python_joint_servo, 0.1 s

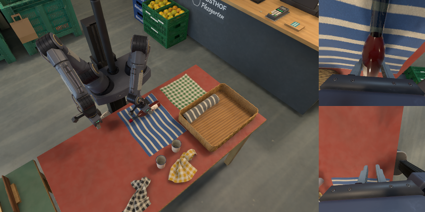R joints 15 9 -1 117 -25 50 86, 358 -327 171, 0 0 -100, -100 -7 0, 22. L joints -43 62 -7 101 -35 54 -22, 374 24 36, 0 43 -90, -100 1 0, 49. Torso joints 534. Base. Camera 1085 -428 1216, -47 36 -80, 62 78 -1
right.servo_j([0.256, 0.163, -0.009, 2.047, -0.436, 0.881, 1.504])
right.gripper.move(0.022)
left.servo_j([-0.750, 1.079, -0.125, 1.755, -0.616, 0.945, -0.387])
left.gripper.move(0.049)
torso.move(0.534)
base.move(0.000, 0.000, 0.000)

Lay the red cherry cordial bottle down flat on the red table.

left.servo_j([-0.751, 1.079, -0.124, 1.754, -0.616, 0.946, -0.387])
left.gripper.move(0.039)
